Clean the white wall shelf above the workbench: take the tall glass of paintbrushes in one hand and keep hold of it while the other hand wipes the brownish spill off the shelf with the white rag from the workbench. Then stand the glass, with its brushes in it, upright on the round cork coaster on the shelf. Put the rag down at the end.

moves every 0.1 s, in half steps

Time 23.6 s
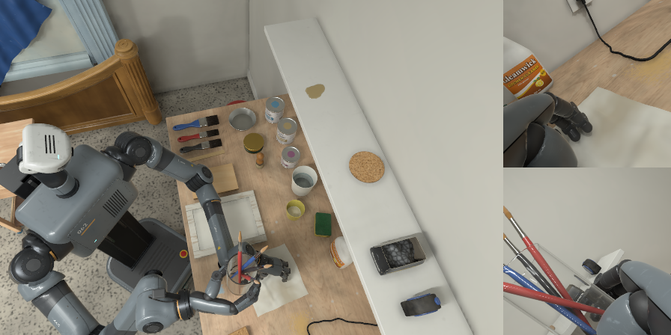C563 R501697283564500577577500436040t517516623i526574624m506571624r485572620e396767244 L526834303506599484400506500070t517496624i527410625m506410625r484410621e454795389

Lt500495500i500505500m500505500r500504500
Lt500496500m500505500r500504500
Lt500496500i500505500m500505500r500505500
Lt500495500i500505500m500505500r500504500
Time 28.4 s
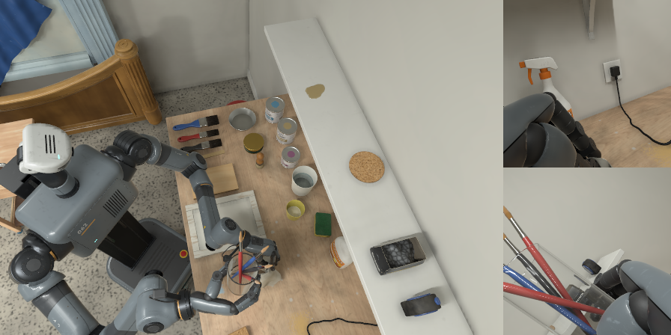C563 R501697283564500577577500436040t517516623i526574624m506571624r485572620e396767244 L523802307533582453406533491000t517466624i524451624m506453625r487452621e446799405

hold
L498498499t502483494
hold
hold
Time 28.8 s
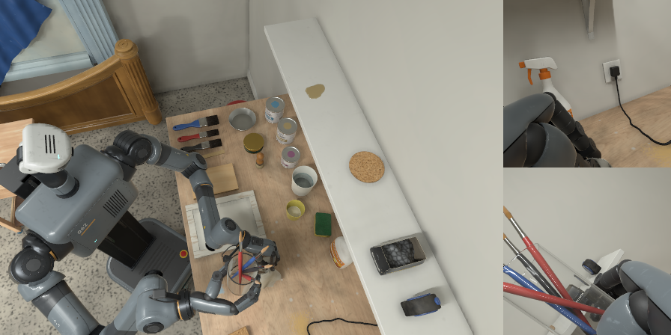C563 R501697283564500577577500436040t517516623i526574624m506571624r485572620e396767244 L523802307533582453406533491000t517466624i524452624m506453625r487452621e446799405

hold
L500478500e512492502
L499452502e522486499
Rt502526496i499482496m500490496r500495499 L501424504t502481493i499509496m500505497e528482493
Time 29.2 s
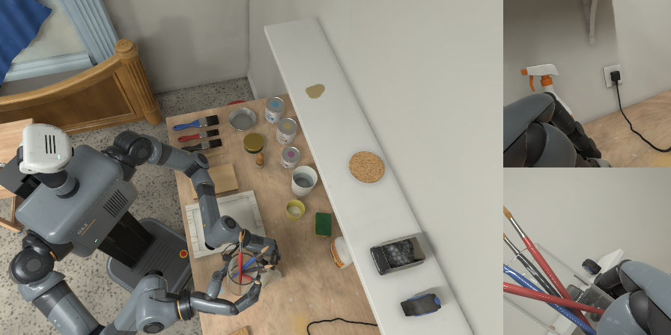C563 R501697283564500577577500436040t517516623i526574624m506571624r485572620e396767244 L523795307533582453406533491000t516466624i524452624m506453625r487452621e449797405

L501408511503498499500t502482495m500504498e529480489
L500402530503494497500t502481493e528478497
L500404551504488495500t502482494e523478508
L499416570507486492500e517480518
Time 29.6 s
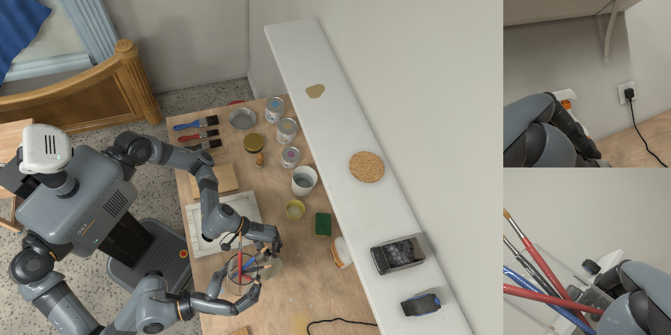C563 R501697283564500577577500436040t517515623i526573624m506571624r485572620e396767244 L524775315538582457408536486000t516467624i524453624m506453625r487452621e454793404

L500424580508484490500t502479493i499510496m500505497e512482525
L502432587508480490500t503476491i499511495m500506496e509482529
L501434589508480490500t503473490i499513494m500507496e507480530
L501436589510480491500t504471488i499515493m500507496e506480532
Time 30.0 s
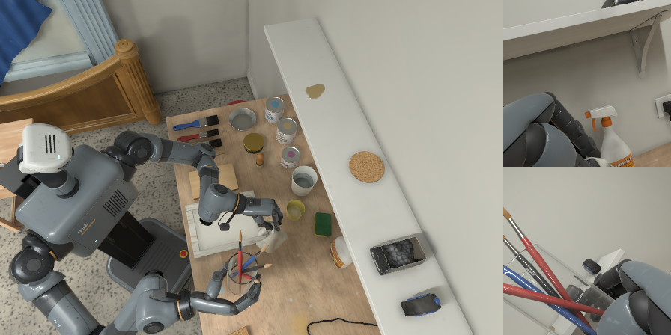C563 R501697283564500577577500436040t517515623i526573624m506571624r485572620e396767244 L524762331548581466412543478000t517465624i524451624m506453624r487452621e456789410

L501436589510480491500t504469487i499518492m500508496e507478530
L499436590510480491500t504468485i498519491e506478532
L497438590507482492500m500508495e504478533
L496440592507482492500m500508495
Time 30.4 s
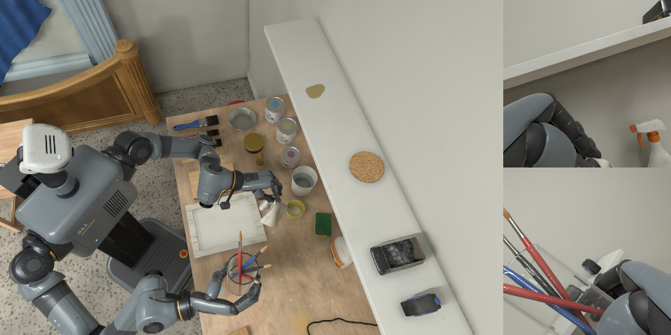C563 R501697283564500577577500436040t517515623i526573624m506571624r485572620e396767244 L525747353558578479420551468000t516465624i524452624m506453624r487452621e457785417

L494442591509482492500
L490442592509484492500
L487444593508484494500
L482446595508486494500
